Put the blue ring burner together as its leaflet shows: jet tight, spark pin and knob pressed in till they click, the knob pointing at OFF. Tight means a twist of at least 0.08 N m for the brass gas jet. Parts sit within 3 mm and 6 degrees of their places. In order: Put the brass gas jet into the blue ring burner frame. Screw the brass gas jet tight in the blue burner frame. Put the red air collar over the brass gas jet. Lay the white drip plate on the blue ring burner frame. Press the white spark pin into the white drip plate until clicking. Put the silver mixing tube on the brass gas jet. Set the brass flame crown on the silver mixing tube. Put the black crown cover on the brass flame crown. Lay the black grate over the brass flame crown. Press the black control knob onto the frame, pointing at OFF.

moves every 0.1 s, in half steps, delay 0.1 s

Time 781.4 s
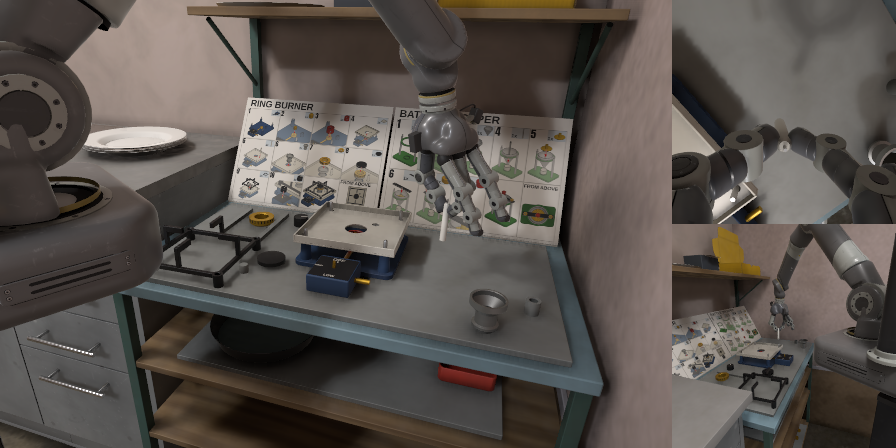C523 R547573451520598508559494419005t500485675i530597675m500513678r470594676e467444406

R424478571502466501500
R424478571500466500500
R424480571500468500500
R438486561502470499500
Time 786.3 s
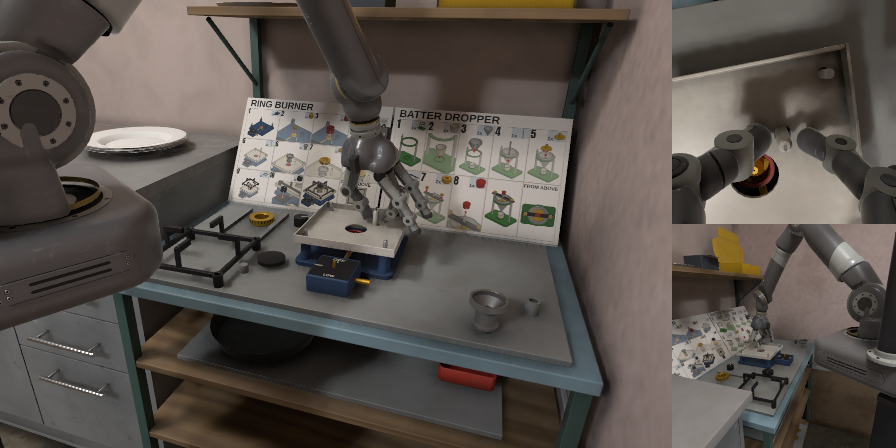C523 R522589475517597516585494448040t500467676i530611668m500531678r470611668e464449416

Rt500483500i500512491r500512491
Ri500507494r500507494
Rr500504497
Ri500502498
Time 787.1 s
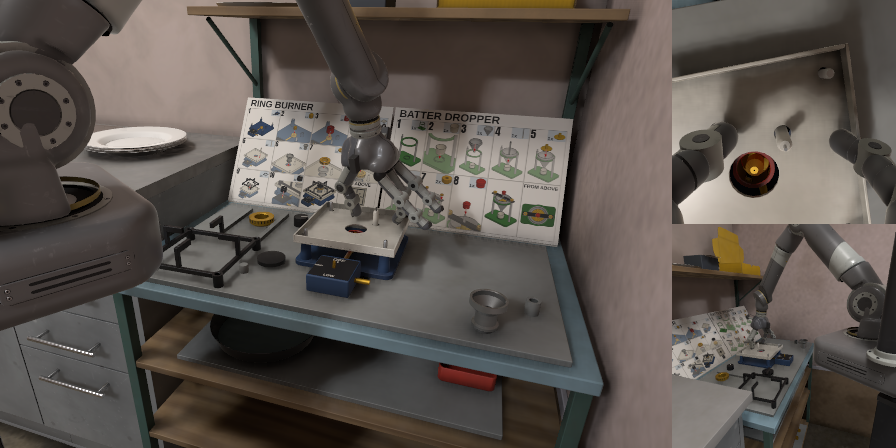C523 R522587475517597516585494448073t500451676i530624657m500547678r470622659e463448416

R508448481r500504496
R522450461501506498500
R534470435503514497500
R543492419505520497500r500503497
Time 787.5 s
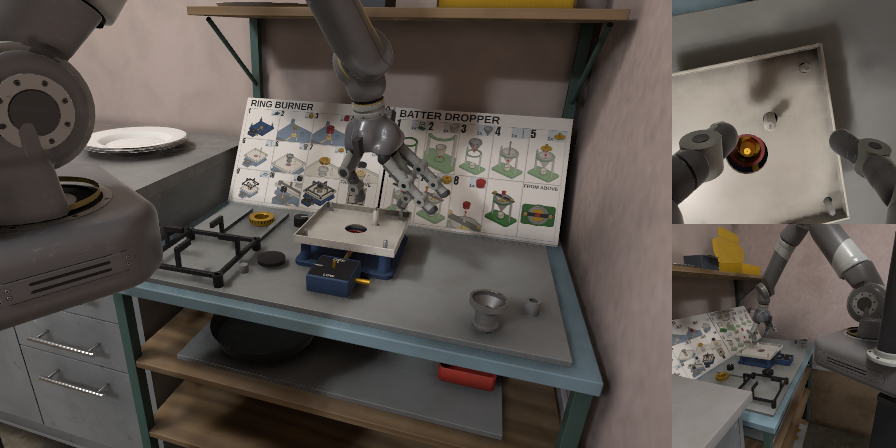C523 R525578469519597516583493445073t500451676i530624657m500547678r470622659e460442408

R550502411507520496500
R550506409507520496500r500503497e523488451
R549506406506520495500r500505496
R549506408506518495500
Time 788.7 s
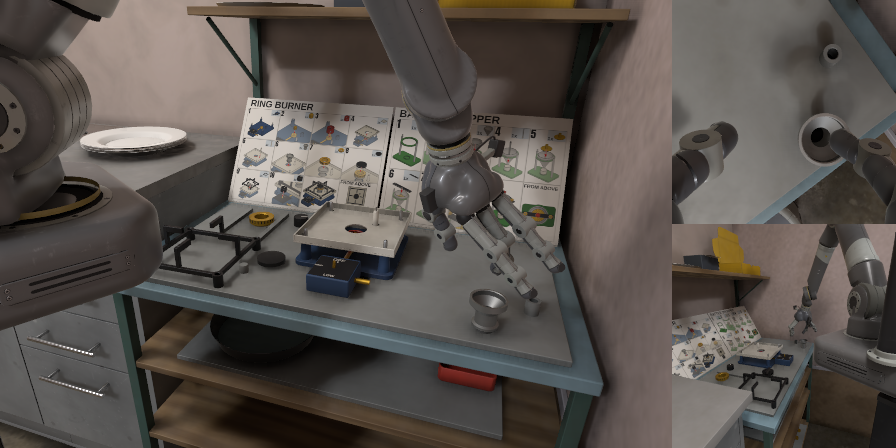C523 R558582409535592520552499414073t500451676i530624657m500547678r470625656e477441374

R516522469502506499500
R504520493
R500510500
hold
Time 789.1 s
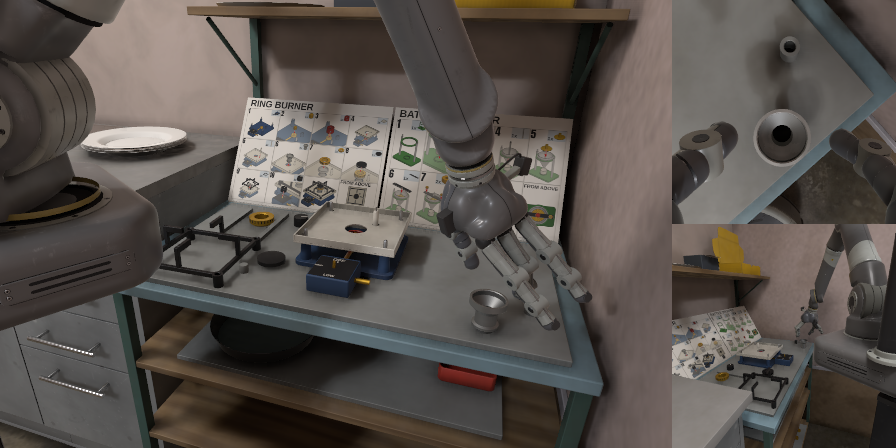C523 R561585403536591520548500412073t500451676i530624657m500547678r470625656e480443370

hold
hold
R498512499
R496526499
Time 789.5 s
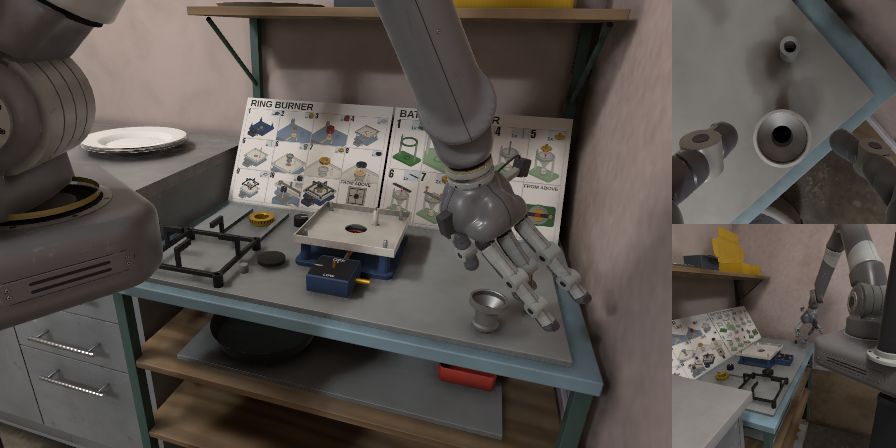C523 R561586403536591520548500412073t500451676i530624657m500547678r470625656e481444370

R498536499
R498540499
R498534501
R500522500
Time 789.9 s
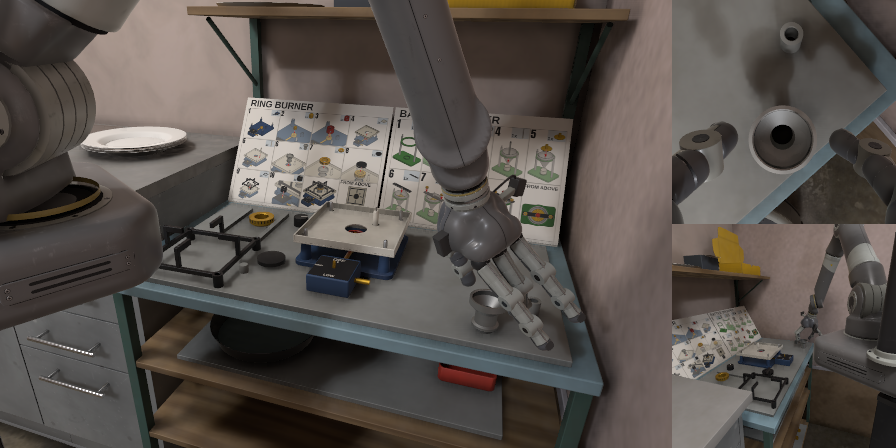C523 R560594403536591520548500412073t500451676i530624657m500547678r470625656e486448370

R500510500
hold
hold
hold
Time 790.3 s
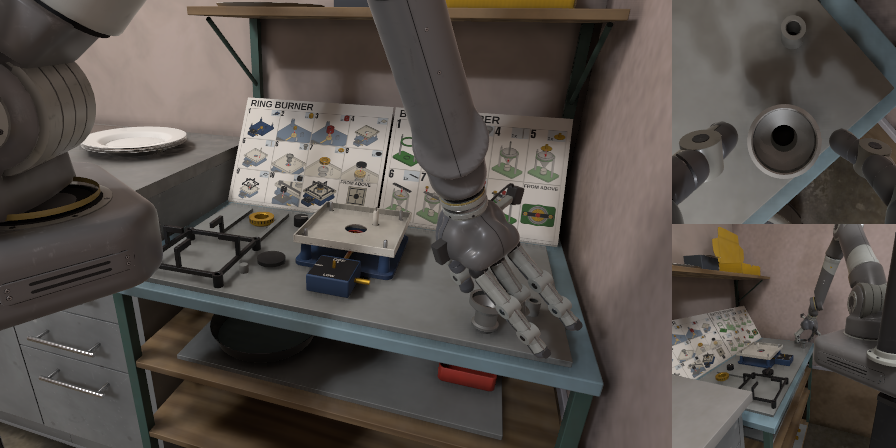C523 R560596403536591520548500412073t500451676i530624657m500547678r470625656e487449370

Rt500508500m500492500
Rt500512500m500488500
Rt500512500m500488500
Rt500503500m500496500r500499501
Rt500509498i500495504m500485496r500495505
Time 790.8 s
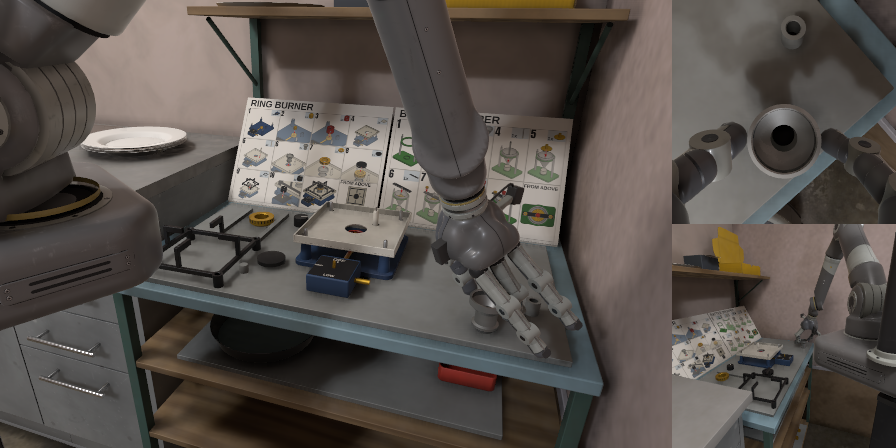C523 R560596403536591520548500412054t500460676i530624657m500538678r470625656e487449370

Rt500518495i500493506m500470491r500493506
Rt500525493i500492506m500463487r500493506
Ri500492506m500465488r500492506
R499492502t500527493i500492506m500463487r500492506
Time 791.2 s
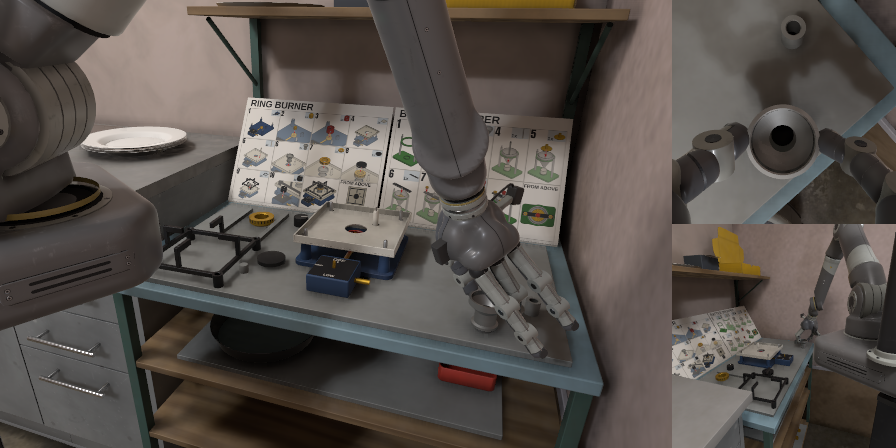C523 R560596403536591520548500412050t500461675i530617663m500535677r470618663e487449370

R497478503i500492505r500492506
R484466520500496500500i500492505r500492505
R462460549500490500500t500525492i500492505m500462486r500492505
R448456570499486502500i500492505r500493504
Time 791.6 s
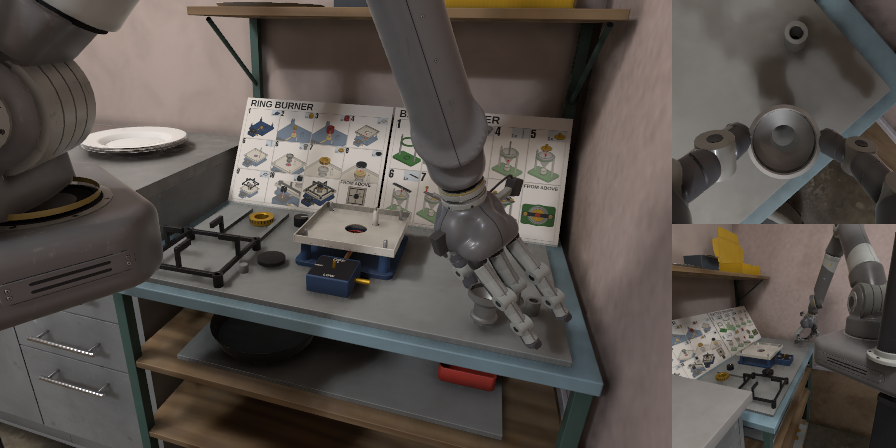C523 R558590407536591521550500413050t500462675i530607670m500536678r470608670e481444372

R441454578499484502500t500525493i500492504m500463487r500493504
R440454580500484500500i500493504
R440454580500484500500t500524493i500494503r500496502
R440454582499484502500
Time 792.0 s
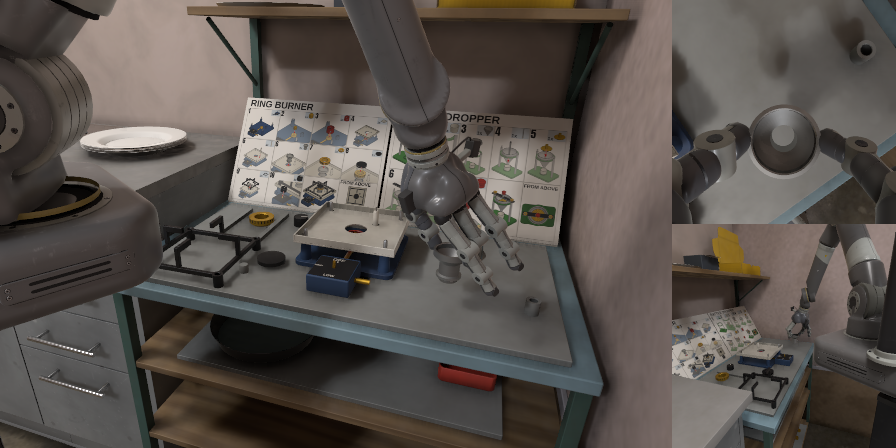C523 R543579426533591525561500421050t500462675i530597676m500536678r470600674e469437380

R438454582499484502500r500497501
R438454580500484500500e447478522
R440454580500484500500r500497501e451482517
R440454580499484502500e452486515
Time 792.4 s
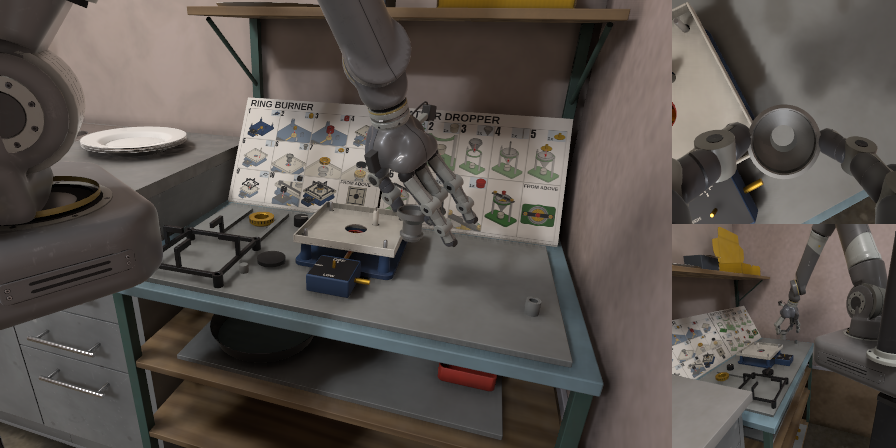C523 R531570442530591528569500428050t500462675i530595676m500536678r470597675e456432386

R440454582500484500500
R441460578502484501500
R445472571502484501500
R457488560502486501500
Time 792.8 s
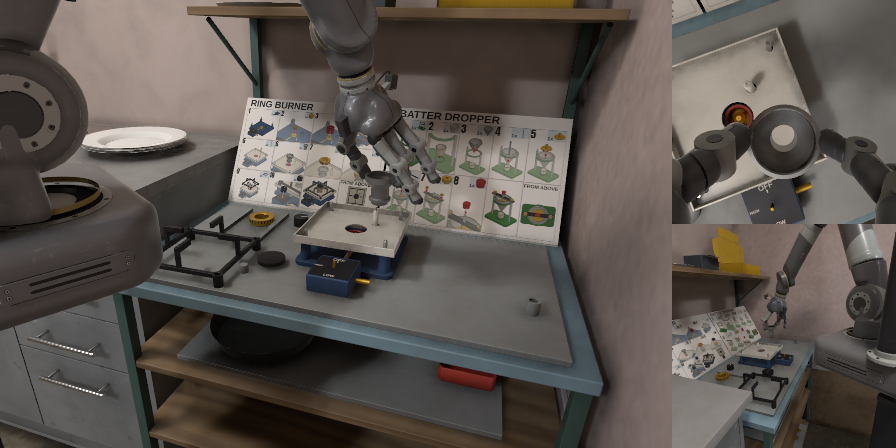C523 R517561461526591532578500438050t500462675i530595676m500536678r470595676e448430389

R468504543500492500500
R480518525500496500500
R489528516
R493532508
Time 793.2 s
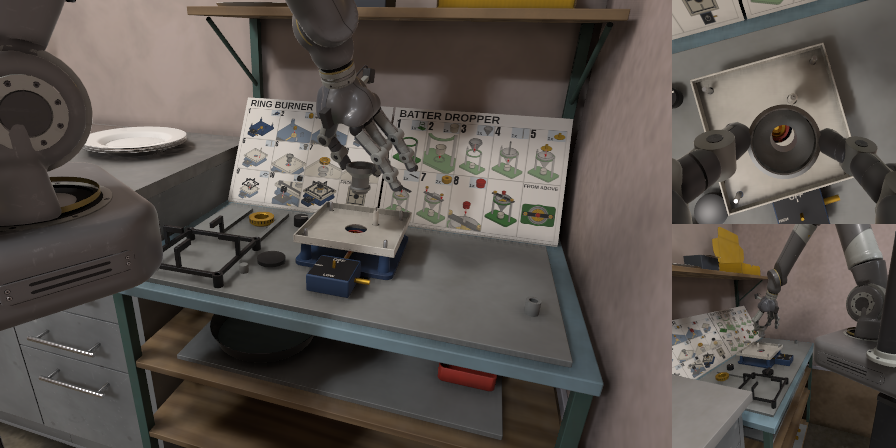C523 R512564469524591533581500441050t500462675i530595676m500536678r470595676e448431393

R497534503
R498534501
R500536500
R500536500
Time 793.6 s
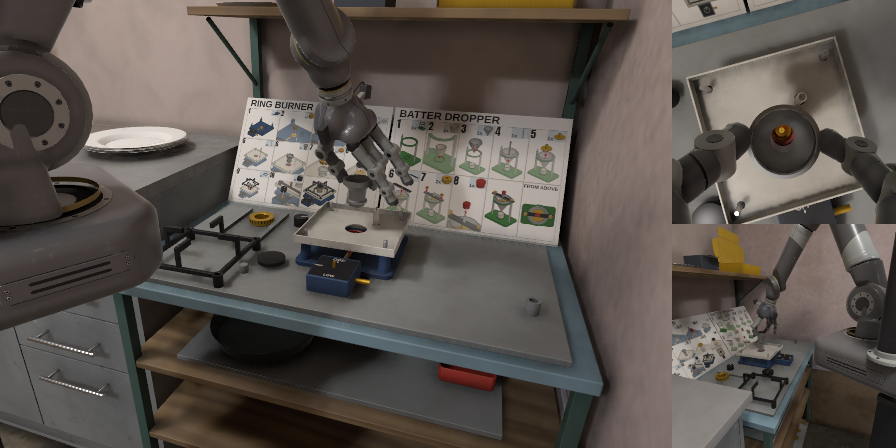C523 R511572469524591533581500441050t500462675i530595676m500536678r470595676e452434397

R500534500
R501532498
R501528498
R500520500
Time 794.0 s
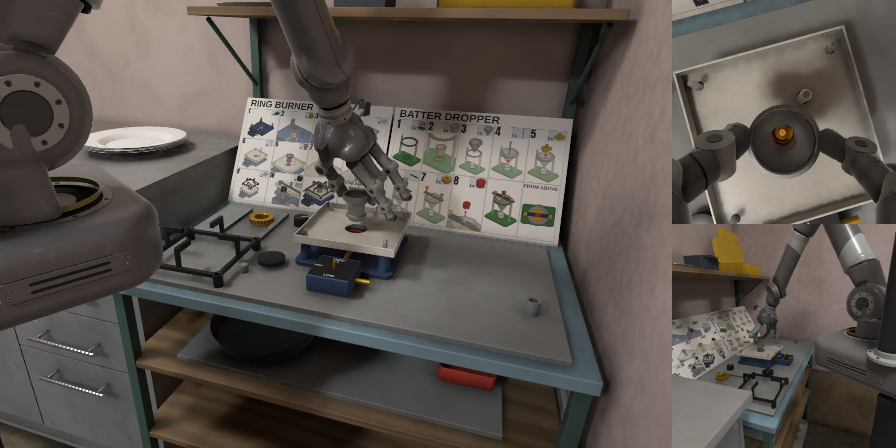C523 R511579469524591533581500441050t500462675i530595676m500536678r470595676e457437401

hold
hold
hold
hold
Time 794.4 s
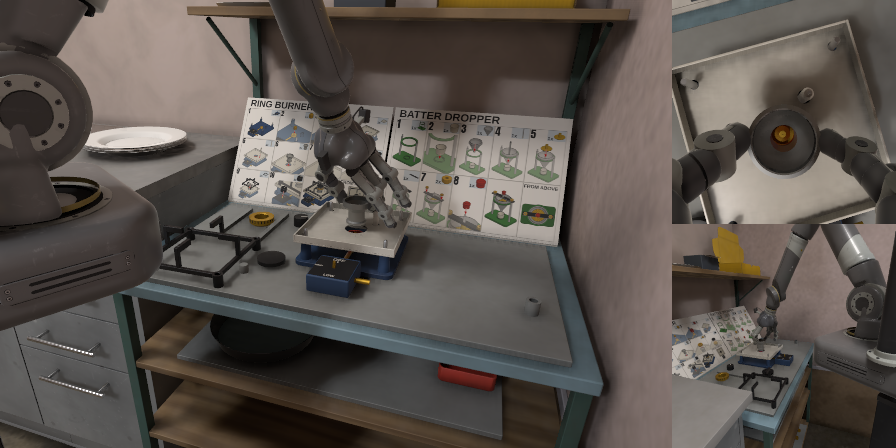C523 R511580469524591533581500441050t500462675i530595676m500536678r470595676e457437401

R498506499
R498510499498500501500
R500512500
R500512500
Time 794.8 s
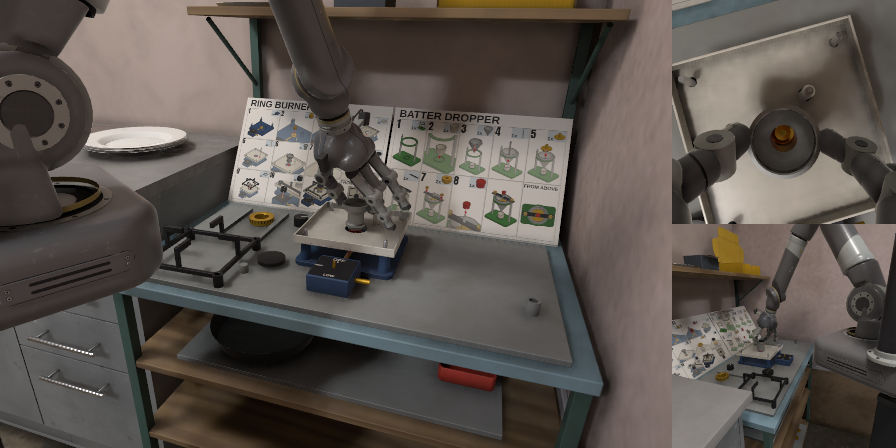C523 R511582469524592532581500441050t500462675i530595676m500536678r470595676e458438403

R500518500
R500522500
R500520500
R500514500
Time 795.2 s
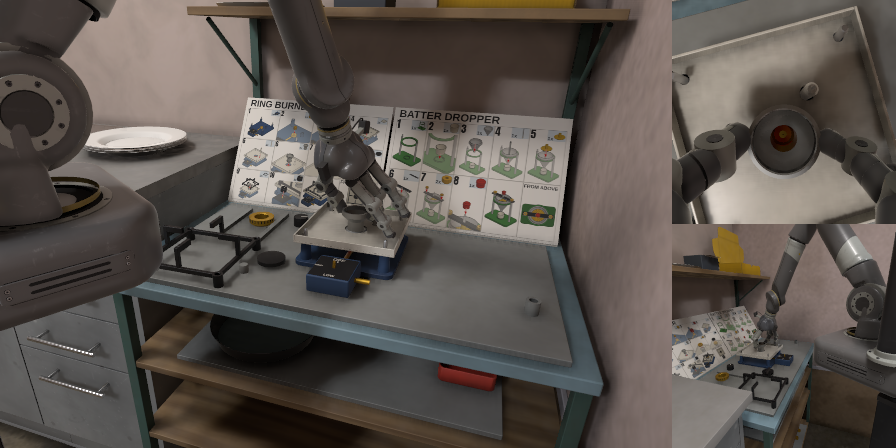C523 R511587469524592532581500441050t500462675i530595676m500536678r470595676e460440405

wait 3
Rt500518495m500472491r500499500
Rt500506499m500490498r500499500
Rt500499500m500501500r500501500
Rt500498500m500502500r500501500
Rt500497500m500502500
R500502500t500496500m500503500
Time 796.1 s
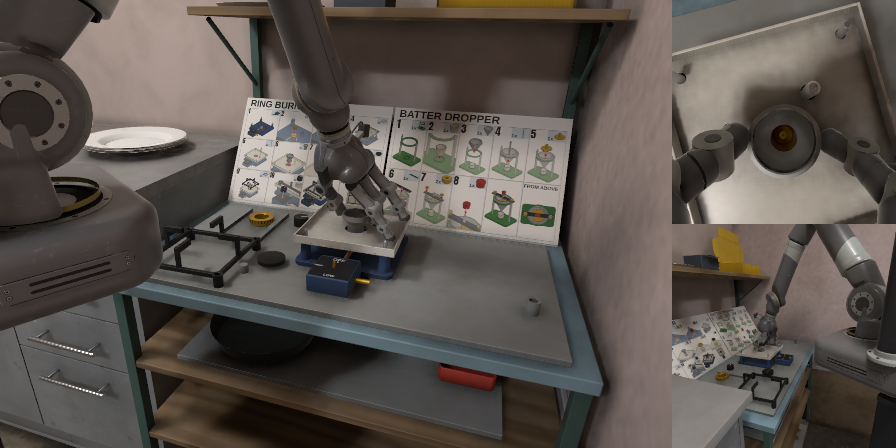C523 R511587469524592532581500441056t500459676i530595676m500539678r470596676e461441405

Rt500489500i500514492m500510500r500514492
Rt500491500i500519489m500508500r500519489
Rt500494500i500522486r500519488
Ri500516489r500514490
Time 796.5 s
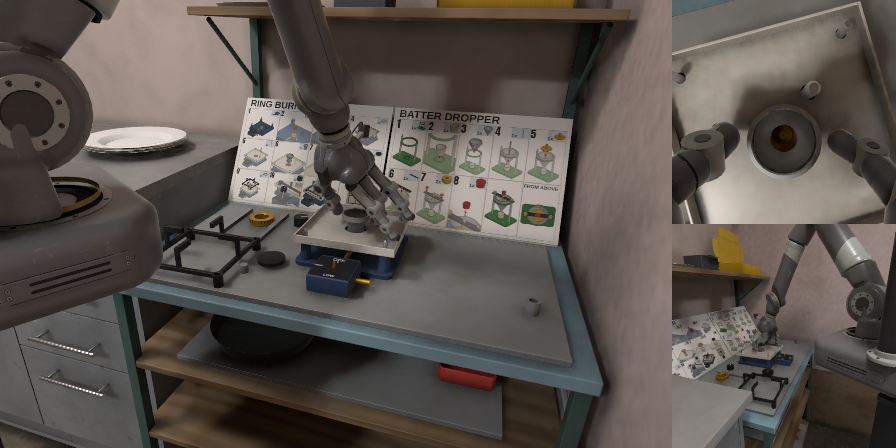C523 R511588469524592532581500441072t500451676i530613666m500547678r470613666e461441405

R500496500i500510492r500511492
R500484500i500505495r500507494
R498470501i500503497r500504497
R488452507r500502498
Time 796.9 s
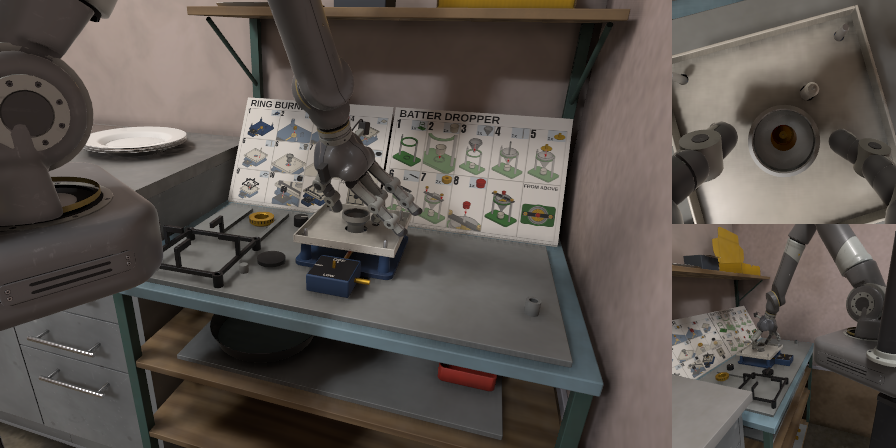C523 R511584469524592532581500441073t500450676i530623658m500547678r470624658e459439404

R475442515500496500500
R460456528496476501500
R449482537491456503500
R439500544489442503500
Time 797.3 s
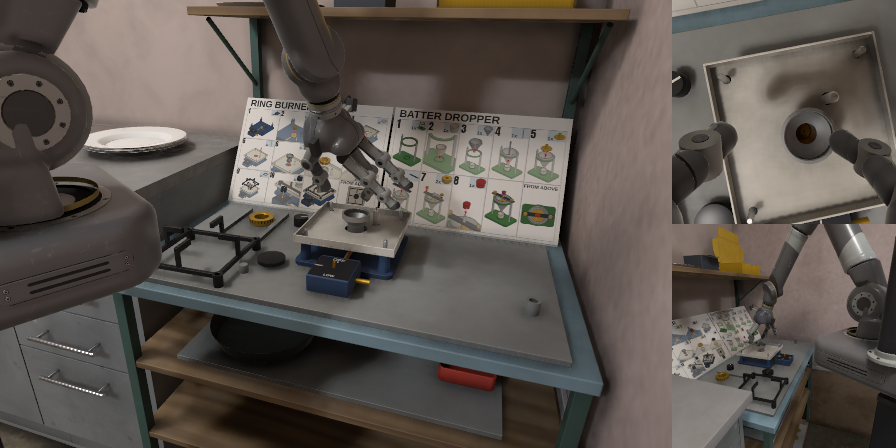C523 R502575475518593533590499456073t500450676i530624657m500547678r470624657e454435400

R426508551491434503500
R418512557494432505500
R415514560498432506500e553528510
R413516559500434506500e557534513
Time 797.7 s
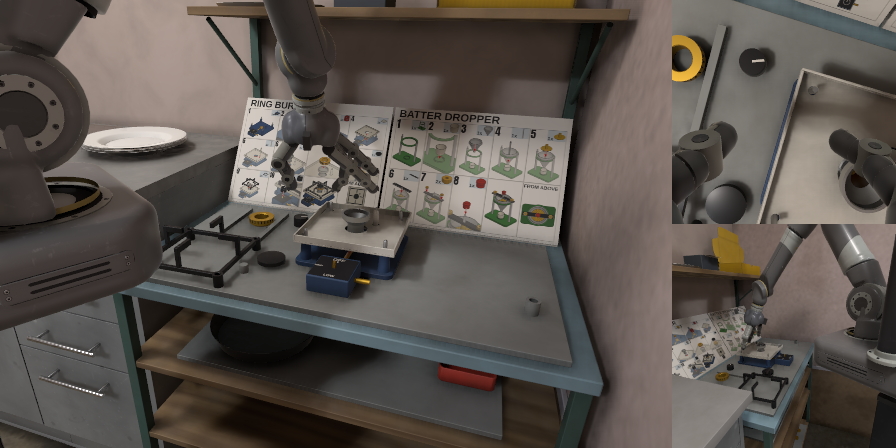C523 R485578487499595532600499506073t500450676i530624657m500547678r470624657e462440402

R413516561505434506500e555540519
R413516561508434507500
R418518557510436507500
R434522547511446505500
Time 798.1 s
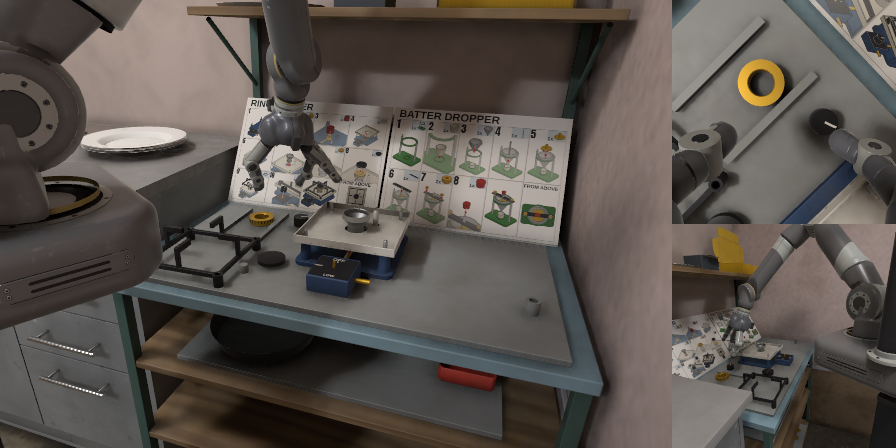C523 R465581500479593531584501554073t500450676i530624657m500547678r470625657e473449407

R452528536511458505500
R470540522507476504500
R484552510
R493548504
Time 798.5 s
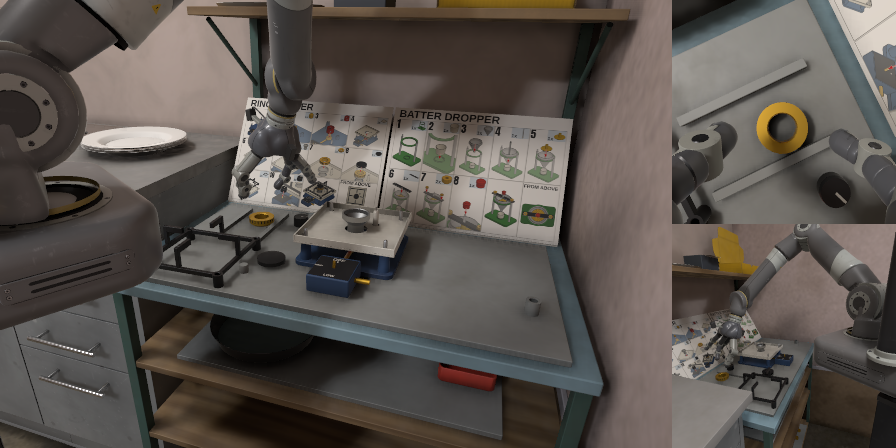C523 R457591506471591530572500570073t500450676i530624657m500547678r470624657e479459413

R498536499
R501518498
hold
R500500500
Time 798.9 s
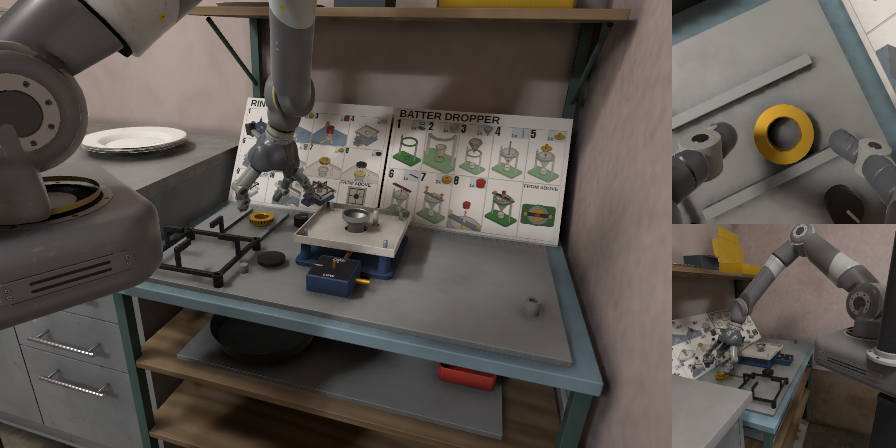C523 R457595506471591530572500569073t500450676i530624657m500547678r470624657e481462415

hold
R500502500
R499512502
R499524502
R499536502
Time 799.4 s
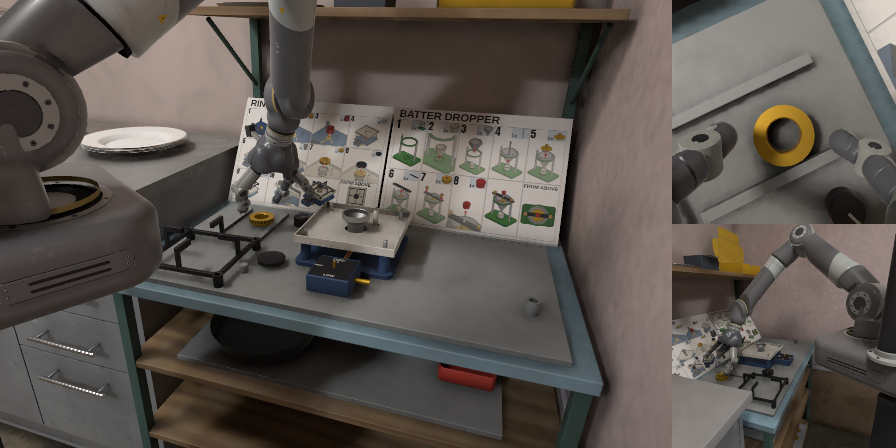C523 R457597506471591530572500569073t500450676i530624657m500547678r470624657e481463417

R499542502
R499532502
R500520500
R501510498
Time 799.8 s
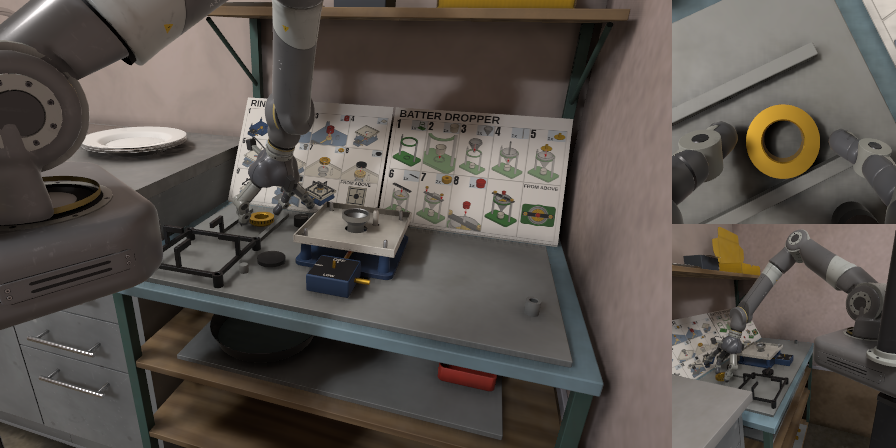C523 R457604506471591530572500569073t500450676i530624657m500547678r470624657e483468420

hold
hold
Rt500504500m500496500
Rt500512500m500488500
Rt500512500
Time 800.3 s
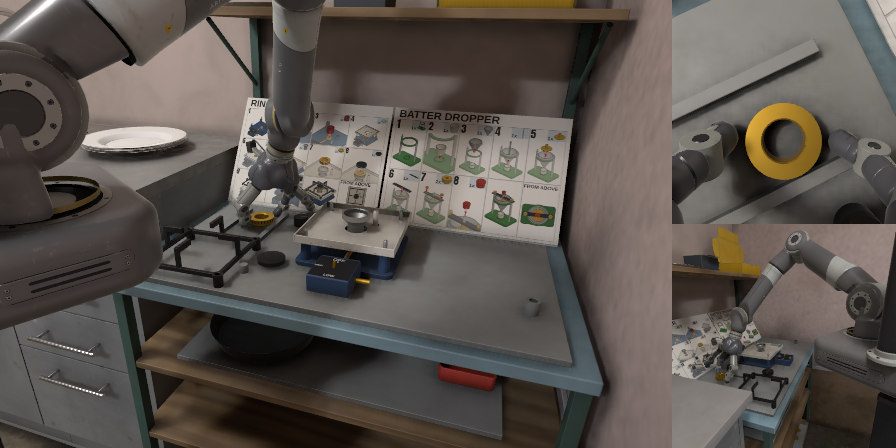C523 R457605506471591530572500569066t500454676i530624657m500543678r470624657e483468420

Rt500501500m500499500
Rt500508498i500497503m500487497r500497503
Rt500517496i500493506m500472492r500493506
R500498500t500525494i500493506m500463488r500493506
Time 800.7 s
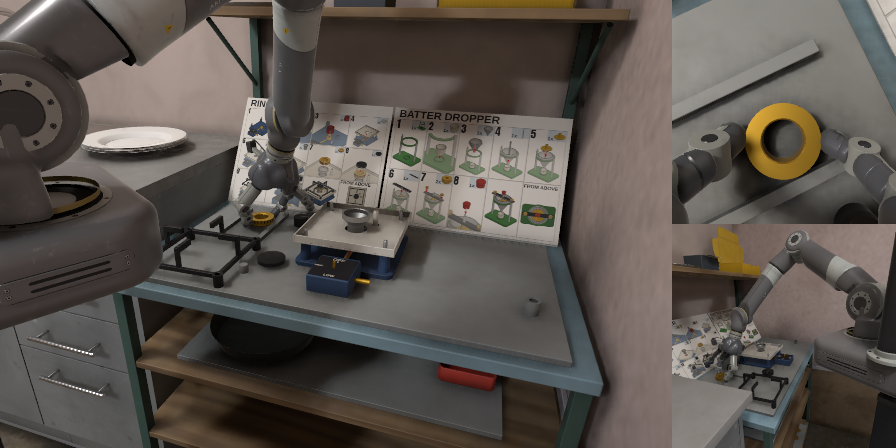C523 R457605506471591530572500569054t500459675i530620661m500536677r470620661e483468420

R500484500t500524494i500492506m500466489r500492506
R500466500t500527493i500492506m500463488r500492506
R500440500i500492506m500463487r500492506
R502422499i500492505r500492505
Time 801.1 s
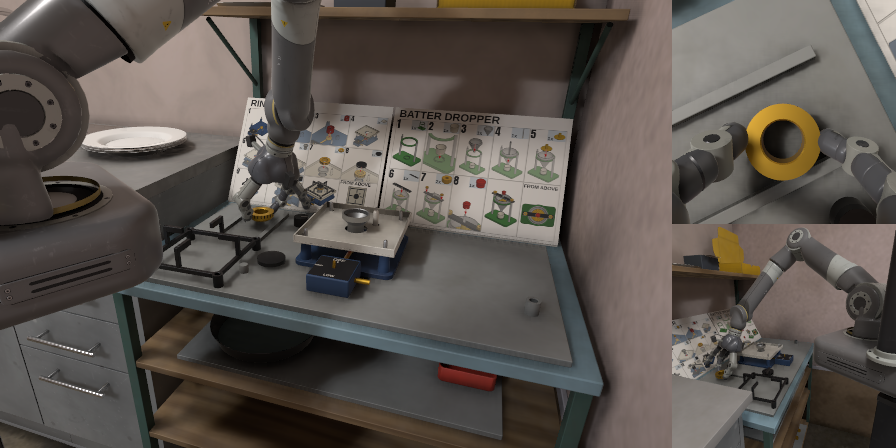C523 R457596506471591530572500569053t500460675i530611668m500537677r470611668e481464417

R511414493i500492505r500492505
R522420484498502499500i500492505r500492505
R537436476498510499500i500492505r500492505
R550456467496520499500
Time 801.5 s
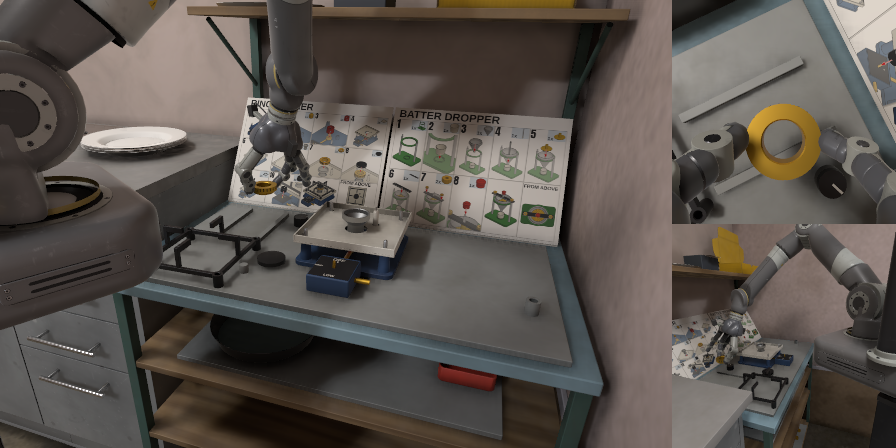C523 R462581503473591531575499567053t500460675i530602673m500537677r470602673e477453408

R556470460492538498500e476462463
R556480458490554497500e460458473
R562486454492560498500e451456481
R569490450495562496500e451460483
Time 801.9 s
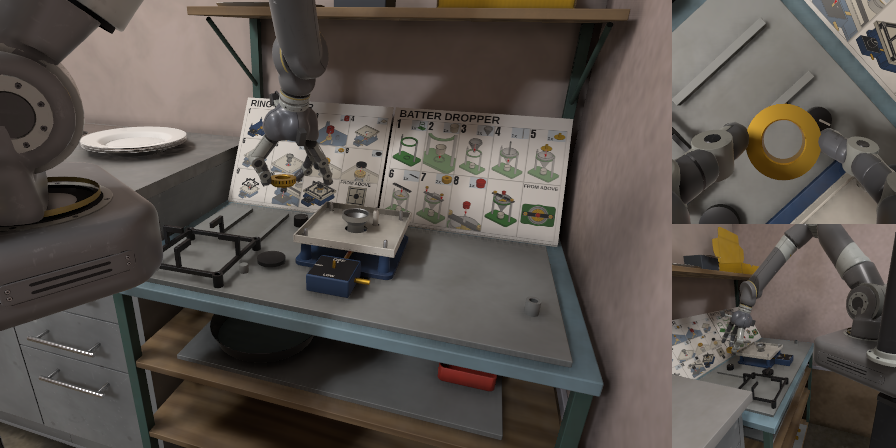C523 R475576494486593533594501535053t500460675i530599675m500537677r470599675e469443401

R581494445497562495500e457468483
R584496442501560496500e463474485
R587498441503562497500e469478486
R585498440505562497500
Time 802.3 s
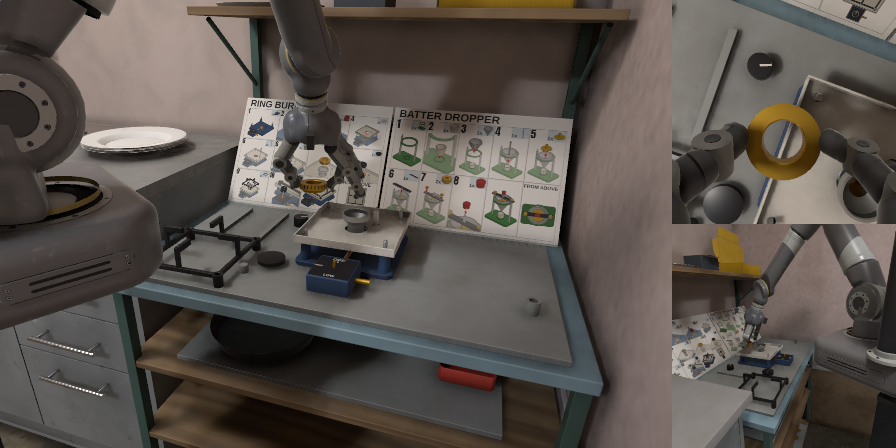C523 R494576481505593535599500487053t500460675i530599675m500537677r470599675e462438397

R580498443507556498500
R572500449507550496500
R553508464506536495500
R530516478502522499500
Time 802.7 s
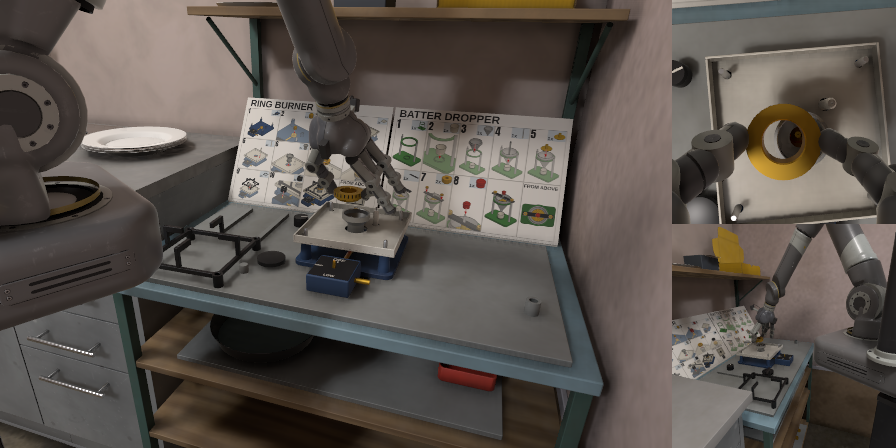C523 R510577470520591536587500451053t500461675i530599675m500537677r470599675e459436396

R514522489502510499500
R505522497501502498500
R498514499
hold
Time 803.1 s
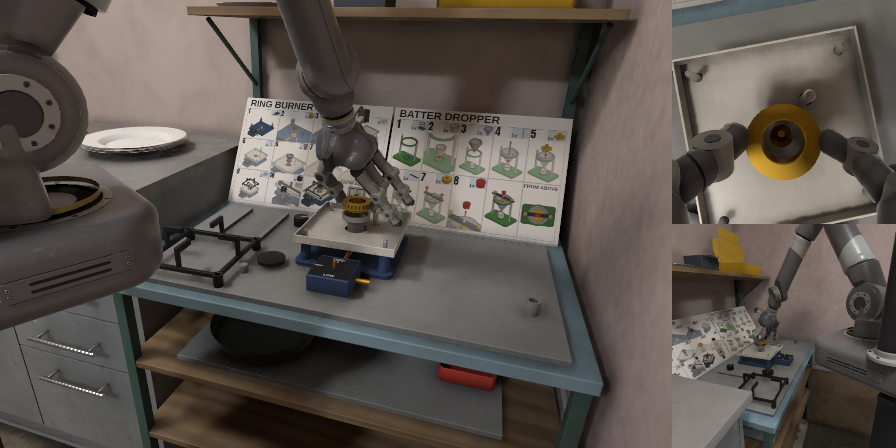C523 R511581469522591536586500448053t500460675i530599675m500537677r470599675e461438398

hold
hold
R500502500
R500508500
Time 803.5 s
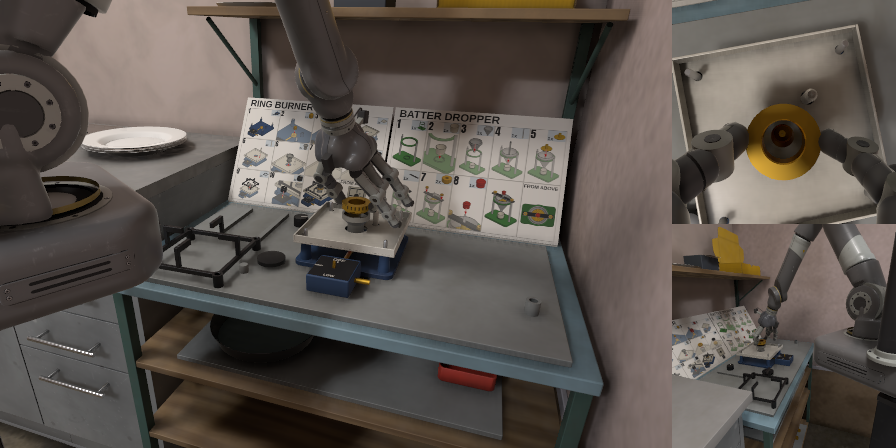C523 R511581469522591536586500448053t500460675i530599675m500537677r470599675e461438398

R500510500
R500508500
R500508500
R500508500
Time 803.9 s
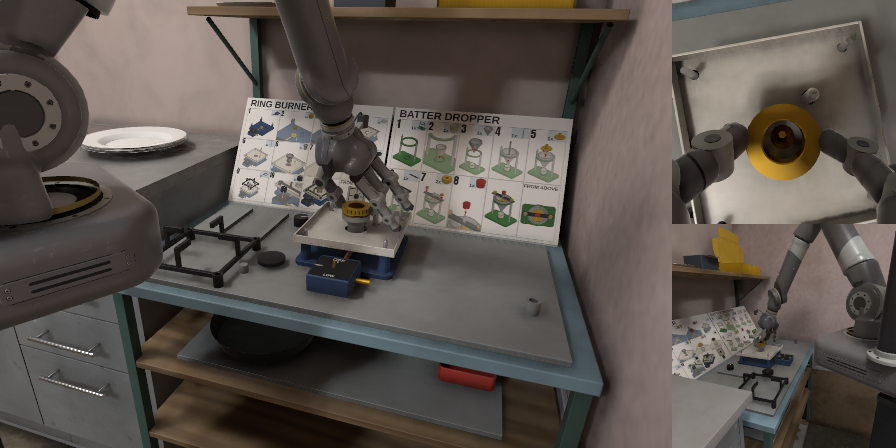C523 R511584469522591536586500448053t500460675i530599675m500537677r470599675e463439399

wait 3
R500500500t500519495m500471491
Rt500507499m500490498
Rt500499500m500501500
Rt500498500m500502500
Rt500497500m500502500
Rt500496500m500503500
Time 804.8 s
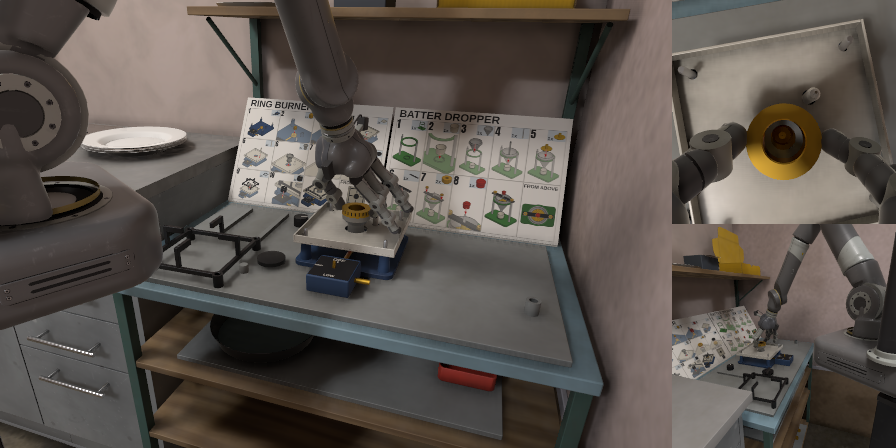C523 R511584469522591536586500448059t500457676i530599675m500540678r470599675e463439400

Rt500490500i500513492m500509500r500512492
Rt500492500i500519488r500519488
Ri500519487r500519487
Ri500511491m500502500r500513490
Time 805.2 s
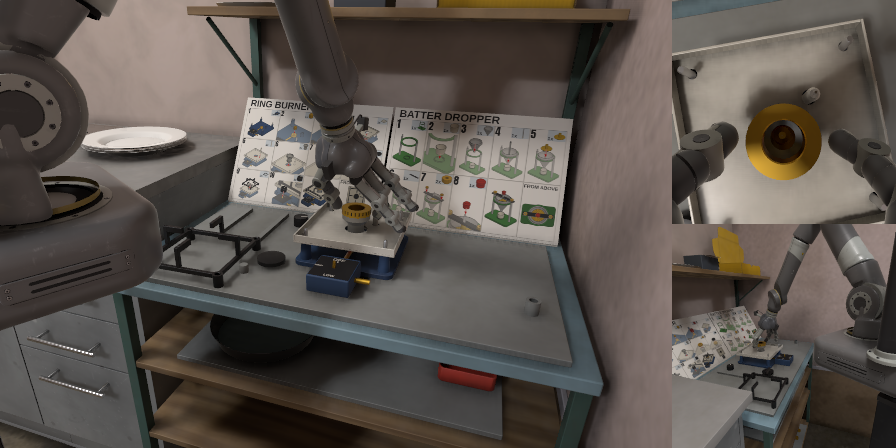C523 R511584469522591536586500448074t500450676i530616664m500548678r470617664e463439400

R500498500i500506495
R500486500i500505496r500505496
R496474499i500508493
R485464495497494497500i500504496r500505496
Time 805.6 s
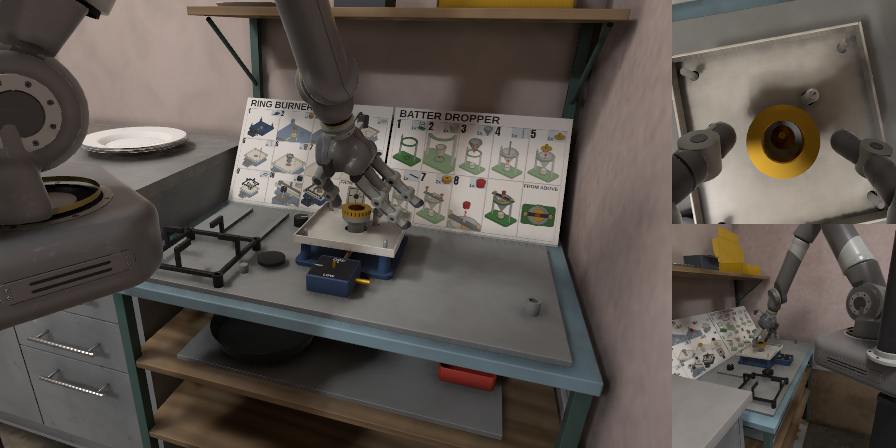C523 R511581469522591536586500448076t500449676i530622659m500548678r470621661e461438398

R471460491492484493500r500504496
R462476488481462486500i500501499
R458496487471440479500
R452510486465430477500
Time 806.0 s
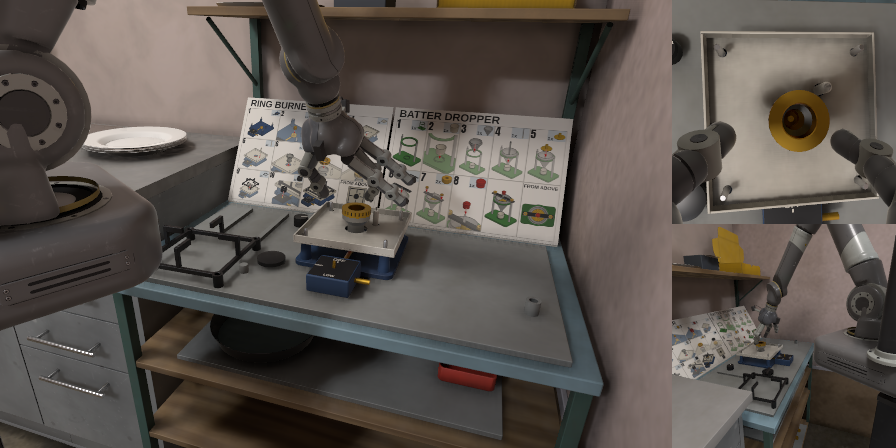C523 R502576466522593528597482483076t500449676i530625657m500548678r470624657e451433398

R444514485463428476500
R441516482463426478500
R439518482463426483500
R439518482462428487500
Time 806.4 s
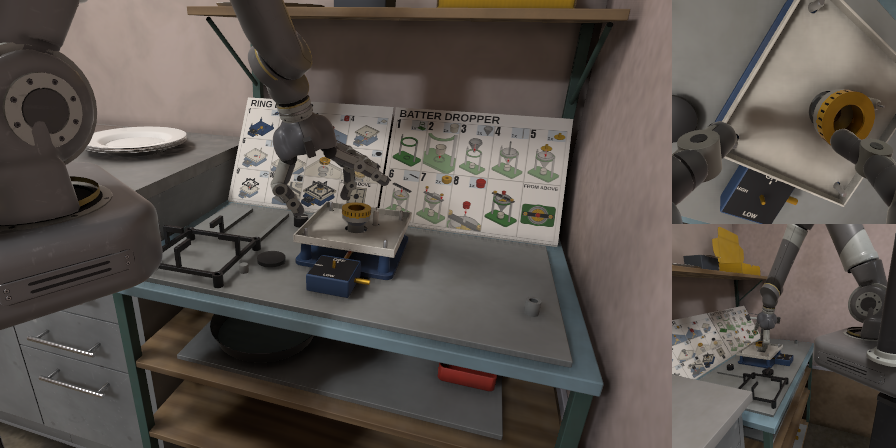C523 R490580463524596517588471536076t500449676i530625657m500548678r470624657e442433403

R437520481462428488500
R438520483462426493500
R440520484462426495500
R448518484463430497500e503508518
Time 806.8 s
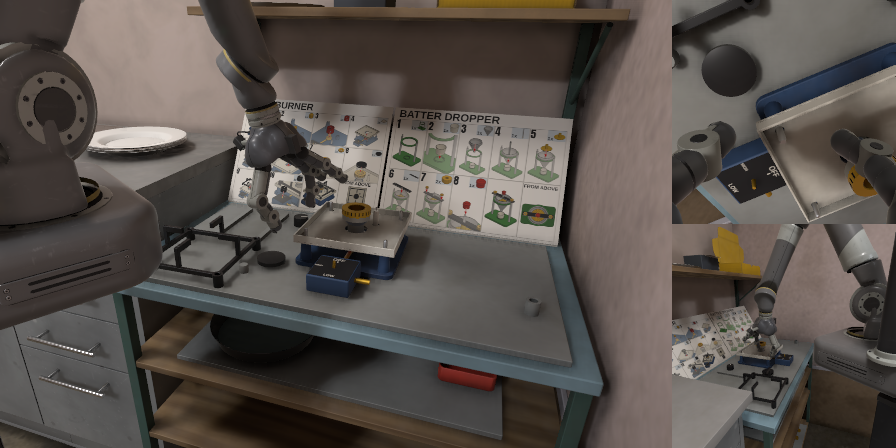C523 R477584458525597503551484585076t500449676i530625657m500548678r470624657e438434407

R454520486469438499500e507512519
R466530490479460500500
R477540493489482501500
R489540497496494501500
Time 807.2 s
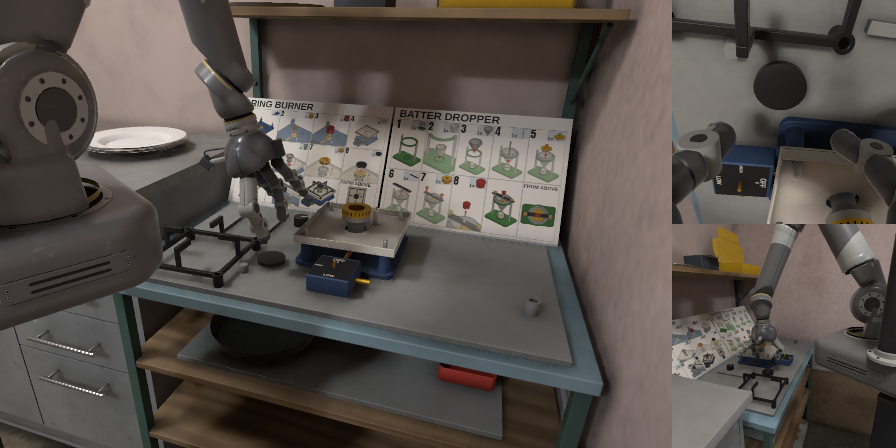C523 R469590456526596495520499598076t500449676i530625657m500548678r470624657e439437413

R496532499
R500516500
hold
hold
